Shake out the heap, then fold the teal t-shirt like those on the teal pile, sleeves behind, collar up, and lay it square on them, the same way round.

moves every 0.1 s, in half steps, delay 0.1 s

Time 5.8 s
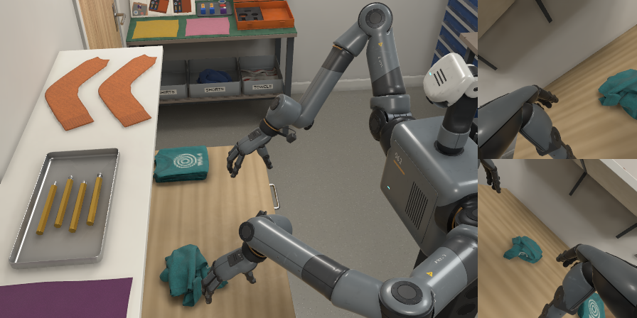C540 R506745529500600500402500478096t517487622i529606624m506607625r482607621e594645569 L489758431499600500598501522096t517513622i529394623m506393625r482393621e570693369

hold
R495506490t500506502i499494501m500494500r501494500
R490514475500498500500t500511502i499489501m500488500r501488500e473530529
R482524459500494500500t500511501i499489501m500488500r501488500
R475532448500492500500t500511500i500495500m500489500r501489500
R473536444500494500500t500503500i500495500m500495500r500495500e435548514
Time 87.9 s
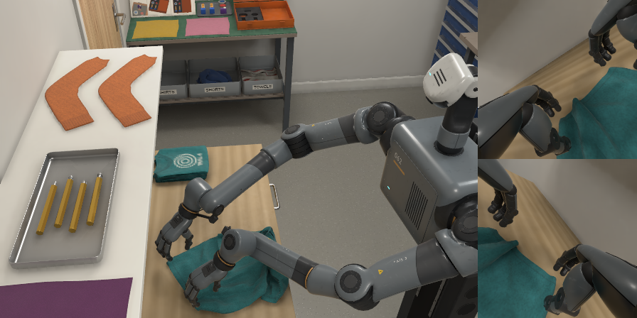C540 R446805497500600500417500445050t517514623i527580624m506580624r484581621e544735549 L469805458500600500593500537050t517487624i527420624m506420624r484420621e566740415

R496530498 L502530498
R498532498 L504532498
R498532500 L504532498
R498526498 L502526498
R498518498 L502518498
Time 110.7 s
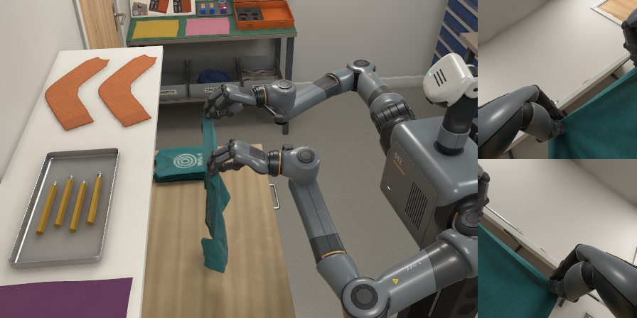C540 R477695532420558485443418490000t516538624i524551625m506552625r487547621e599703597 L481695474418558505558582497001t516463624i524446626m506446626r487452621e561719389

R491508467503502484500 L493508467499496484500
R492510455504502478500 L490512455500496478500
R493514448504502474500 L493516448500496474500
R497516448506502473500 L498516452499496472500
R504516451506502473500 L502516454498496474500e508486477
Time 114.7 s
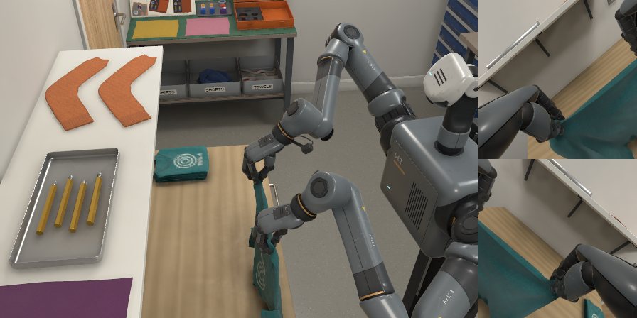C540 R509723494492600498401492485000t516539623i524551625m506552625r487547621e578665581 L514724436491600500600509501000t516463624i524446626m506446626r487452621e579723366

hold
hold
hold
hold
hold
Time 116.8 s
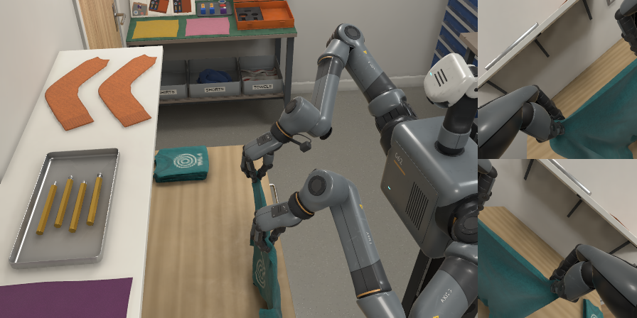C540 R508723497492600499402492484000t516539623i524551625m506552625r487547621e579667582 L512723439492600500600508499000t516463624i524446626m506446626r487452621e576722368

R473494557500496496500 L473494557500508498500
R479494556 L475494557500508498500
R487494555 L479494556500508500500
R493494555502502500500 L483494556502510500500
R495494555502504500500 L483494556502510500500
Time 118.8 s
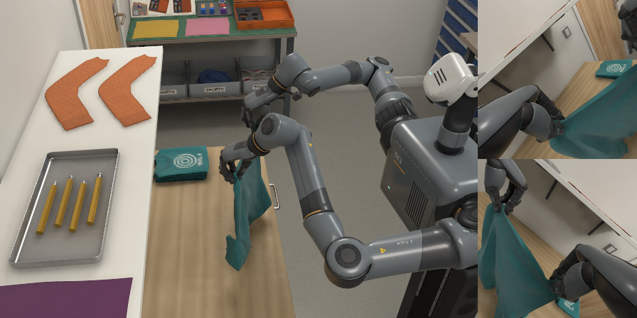C540 R510720550493600499401493489000t516539623i524551625m506552625r487547621e611702598 L494720494494600502595506469000t516463624i524446626m506446626r487452621e553709408

L502498500
hold
hold
L502498500
hold
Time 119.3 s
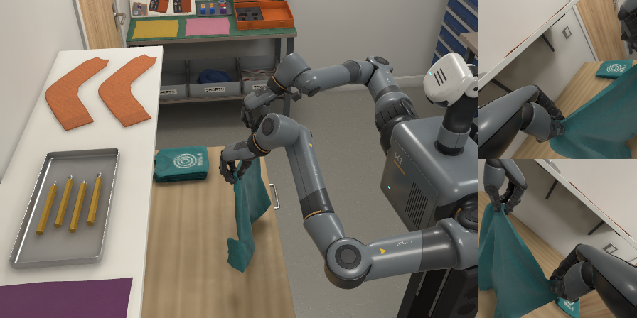C540 R509720550493600499401493489000t516539623i524551625m506552625r487547621e611702598 L494720494494600502595507469000t516463624i524446626m506446626r487452621e554709408

hold
hold
hold
hold
Re488532499
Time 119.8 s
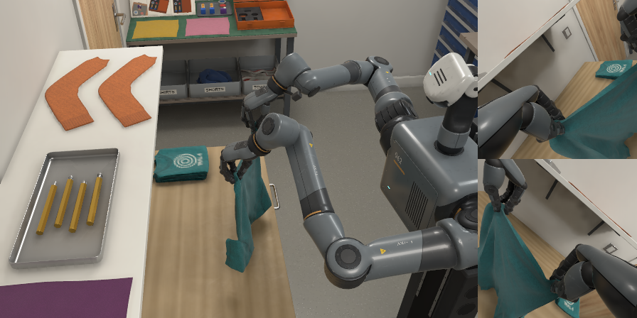C540 R509720550493600499401493489000t516539623i524551625m506552625r487547621e611702598 L494720494494600502595507469000t516463624i524446626m506446626r487452621e554709408

Re476558496
R500498500e471564493
Re469568489
R502500500500502500500e464574483
Re460574478
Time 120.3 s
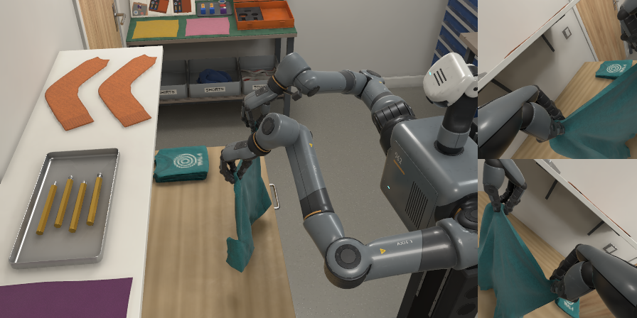C540 R509720550493600499401493489000t516539623i524551625m506552625r487547621e605716596 L494720494494600502595507469000t516463624i524446626m506446626r487452621e554709408

Re455572472
Re452570464
Re450570458
Re447566451
R500500500t507537480e445562445
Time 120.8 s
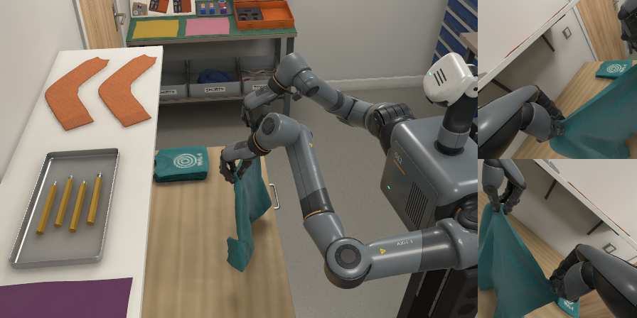C540 R510720550493600499401493490000t516539623i524551625m506552625r487547621e593736588 L494720494494600502595507469000t516463624i524446626m506446626r487452621e554709408

Re444556441
Re444550437
Re457534446
hold
hold
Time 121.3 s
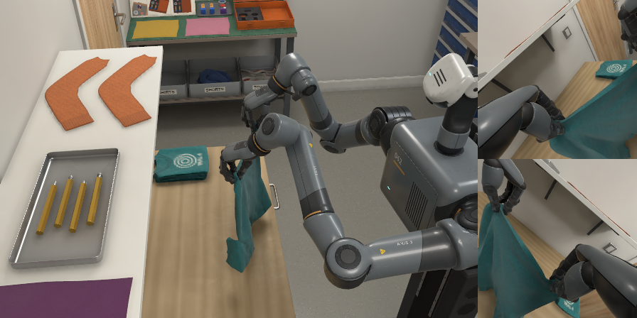C540 R509720550493600499401493489000t516539623i524551625m506552625r487547621e579750572 L494720494494600502595507469000t516463624i524446626m506446626r487452621e554709408

hold
hold
hold
hold
hold
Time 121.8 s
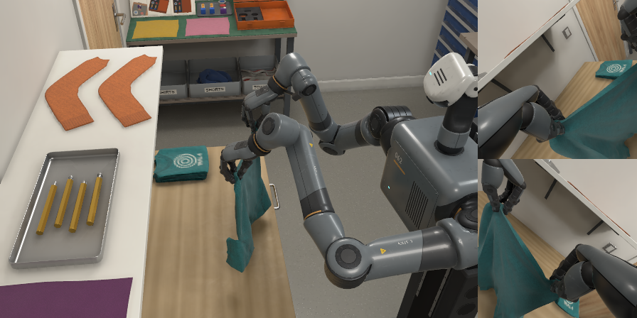C540 R510720550493600499401493489000t515539623i524551625m506552625r487547621e578750571 L494720494494600502595507469000t516463624i524446626m506446626r487452621e554709408

hold
hold
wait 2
R498510498500504502500 L498510498
R496522498500508502500e527506510 L494522499500500502500
R490534497500512502500e540500520 L488534497
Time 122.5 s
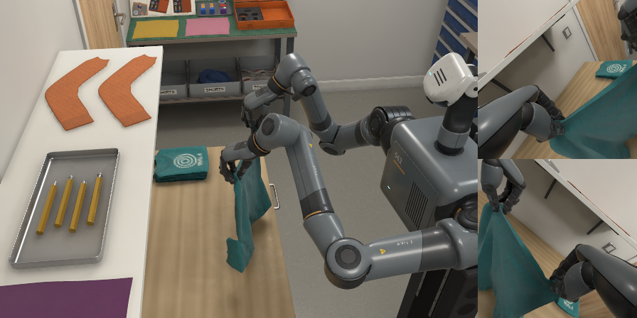C540 R509721550493600499401493491000t515539623i524551625m506552625r487547621e581751572 L494721494494600502595507469000t516463624i524446626m506446626r487452621e554710408

R482540498500516504500e546494524 L482540498502500504500
R472540499e538490523 L474540498
R466536499e521494514 L466536497500500504500
R462534500500500504500 L460534500500502504500
R458530502501500506500 L458530502502502504500
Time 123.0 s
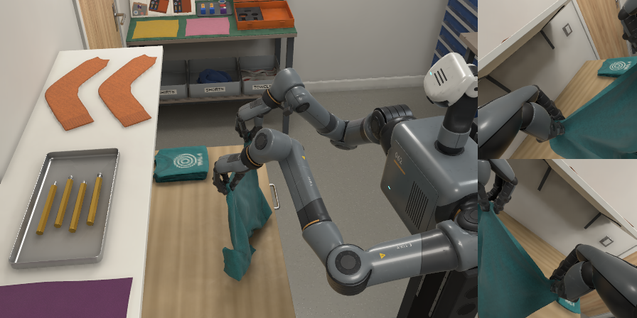C540 R503731550491600500400491499000t515539623i524551625m506552625r487547621e588749576 L488730494491600503595509470000t516463624i524446626m506446626r487452621e555713407

R458528504499500506500 L458528504502500504500
R458526504499500506500 L460526506503500506500
R459526508501500506500 L459524508503500506500
R459526510501500506500 L459526508503500506500
R459526510501500506500 L459526508501500506500
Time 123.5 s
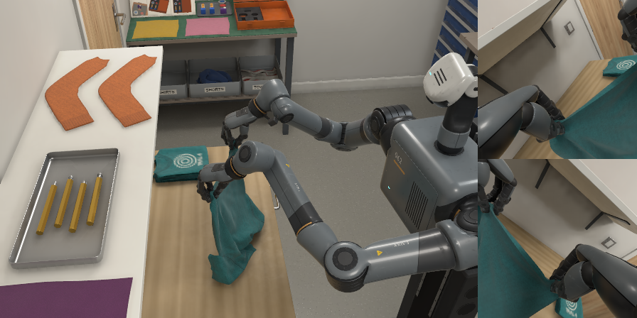C540 R491738551487599500401487499000t515539623i524551625m506552626r487547621e588750575 L476738495487599504594513469000t516463624i524446626m506446626r487452621e555715411

R459526508501500506500 L459526510501500506500
R459526508501500508500 L459526510503500508500
R461526510501500508500 L459526510503500508500
R461526510499500508500 L461526508503500508500
R461528510499500510500 L461526508503500510500
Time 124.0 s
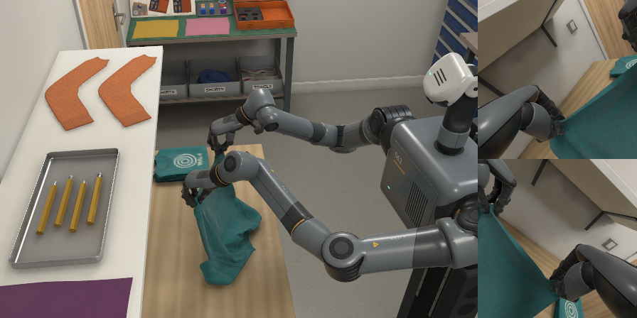C540 R479746553481598500402481499000t515539623i524551625m506552626r487547621e586752573 L464746497482598506593519470000t516463624i524446626m506446626r487452621e555716419

R461530510501500510500 L461528510503500510500
R463528509501500508500 L461528512503500508500e503490534
R471522509501500506500 L469524509503500508500e499486528
R480516506501500506500 L478514504503500506500e500492520
R490508503 L490506503e501496512
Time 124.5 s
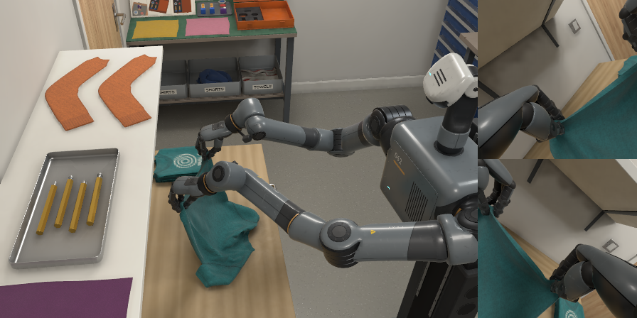C540 R469753556474597500403474499000t515539623i524551625m506552626r487547621e584753571 L453753500475597507592526470000t515463624i524446626m506446626r487452621e555715428

hold
R502498498
hold
hold
hold
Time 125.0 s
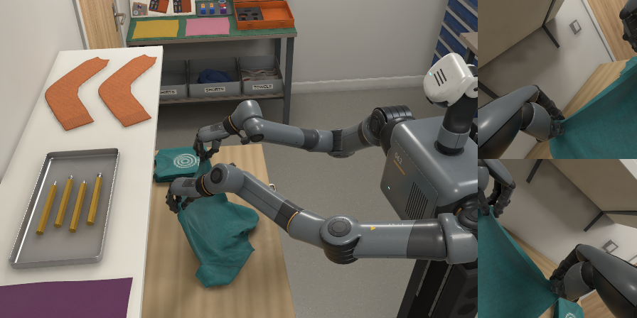C540 R467754556473596500404473499000t515539623i524551625m506552626r487547621e584754570 L452754500474596508592527470000t515463624i524446626m506446626r487452621e555714430

L500500498
L498500498
hold
L500500500
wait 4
R498498498 L500500496 B500500499
R498500496 B500500497
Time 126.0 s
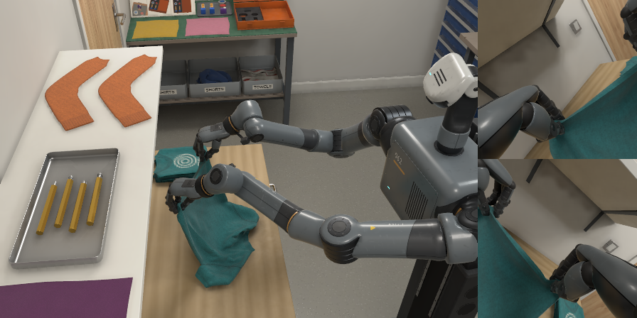C540 R467754556473596500404473499000t515539623i524551625m506552626r487547621e584754570 L452754500474596508592527470000t515463624i524446626m506446626r487452621e555714430

R497500494 L499498494 B500500495
R497500494 L501498492500498500500 B500500493
R497498492500498500500 L499500490 B500500492
R495498486 L499500486500498500500 B500500490
R492498483500498502500 L498500480500496500500 B500500488
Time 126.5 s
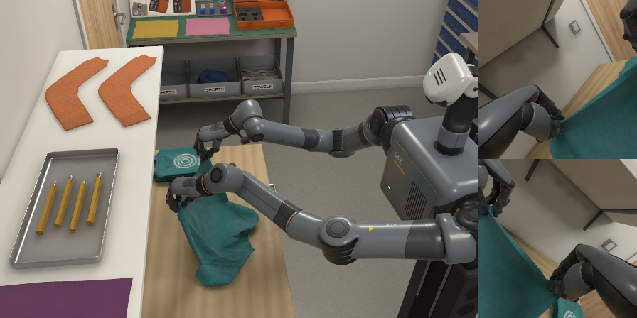C540 R468754557473596500404473500000t515539623i524551625m506552626r487547621e584754571 L452754502474596509591527470000t515463624i524446626m506446626r487452621e554715430

R489500477498496502500 L497500474500496500500 B500500487
R489500473498494500500 L496500470500496500500 B500500485
R486500470500494500500 L495500466500496500500 B500500484
R483498468500494500500 L495498464500494500500 B500500483
R482500464500494500500 L494500461500494500500 B500500482
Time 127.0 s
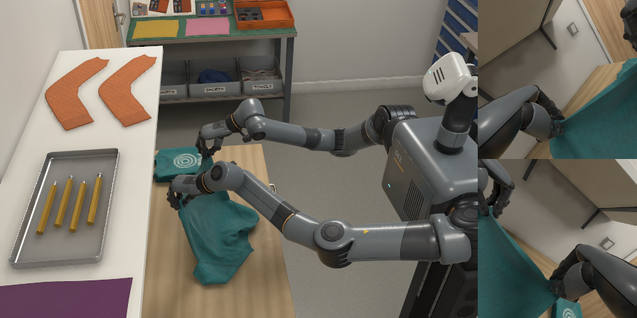C540 R469754560472596500404472502000t515539623i524551625m506552626r487547621e586754572 L452754504474596509591527468000t515463624i524446626m506446626r487452621e551716428

R481500461500494500500 L494500456500494500500 B500500480
R480500457500494500500 L493500454500492500500 B500500479
R478498455500492500500 L492500451500492500500 B500500479
R477500454500492500500 L492500448500492500500e497500458 B500500478
R476500450500492500500 L493500444500492500500 B500500477
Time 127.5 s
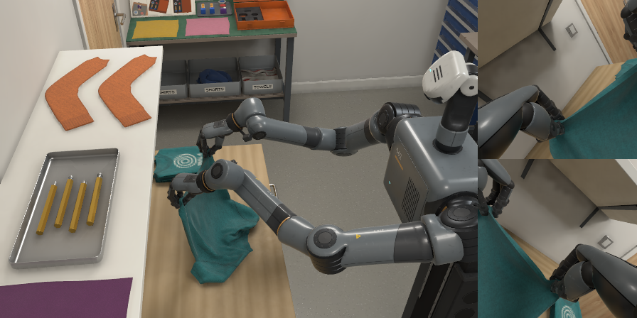C540 R470754561473596501404473503000t515539623i524551625m506552626r487547621e587753572 L452754506474596509591528468000t515463624i524446626m506446626r487452621e547718425

R474498449501492502500 L492500444500492500500 B500500476
R475498449501490502500 L490500443499492498500 B500500477
R474500447500490500500 L490498440500490500500 B500500476
R472500446498490501500 L491500440500490500500 B500500476
R473498446498490501500 L490500440500492500500 B500500476
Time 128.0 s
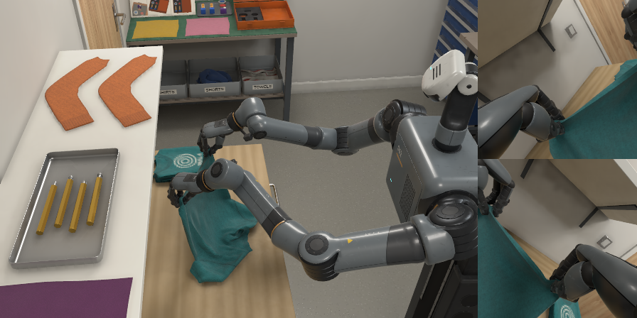C540 R470754562473596501404473503000t515539623i524551625m506552626r487547621e587753572 L453754506474596510590528468000t515463624i524446626m506446626r487452621e542720421

R474500446500490500500 L491500439500490500500 B500500476
R472500444500492500500 L492500439499490498500e503498456 B500500476
R472500447500492500500 L491500439499492498500e502498458 B500500477
R473498446501490502500 L490500441500492500500e502500460 B500500478
R474500446500490500500 L491500441500490500500 B500500478
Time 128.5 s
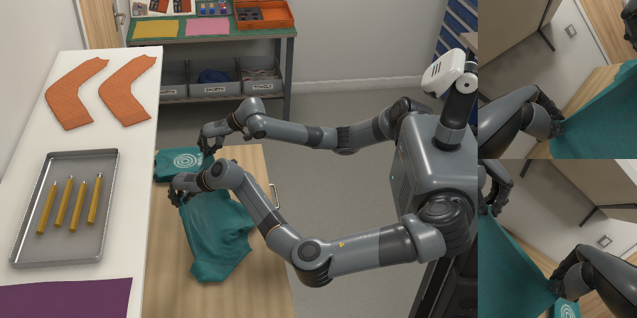C540 R470754562473596501404473503000t515539623i524551625m506552626r487547621e588751572 L453754506474596510590527467000t515463624i524446626m506446626r487452621e538721418

R475500447500492500500 L491500442500490500500 B500500479
R475500450498492501500 L492498446498492501500 B500500480
R476498452498490501500 L493500445498492501500 B500500481
R476498454501492502500 L493500447500492500500 B500500482
R478500455501492502500 L492500452499492498500 B500500483
